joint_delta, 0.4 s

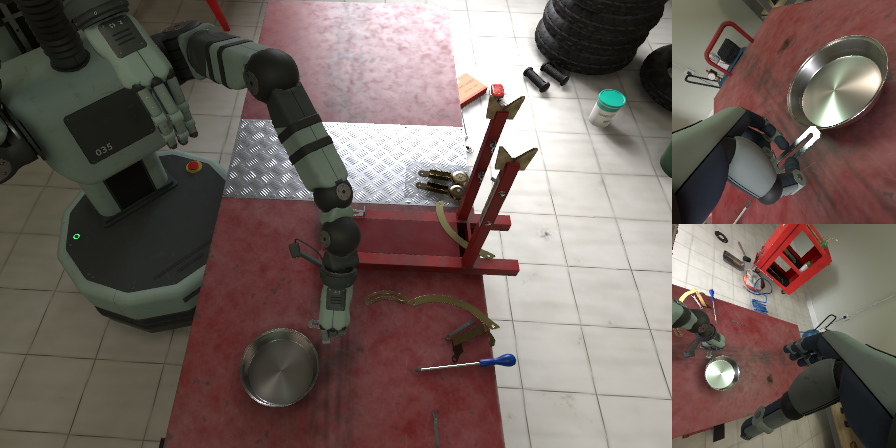R joints 170 -17 37 50 65 -72 -26, 447 11 535, 0 0 -100, 100 0 0, 81, tips 13 -10 103, 18 89 104, 3 90 105, -11 90 102. L joints 114 4 11 66 -16 -22 -39, 648 94 72, 0 0 -100, -69 72 0, 6, tips 14 -25 91, 15 -50 91, 5 -37 54, -8 -35 48. Torso joints 291. Camera 919 -132 945, -42 37 -83, 67 74 0

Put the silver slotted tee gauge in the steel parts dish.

R500500500499500500500500 L486405540489553537560494t500496498i500504498m500500500r500500500
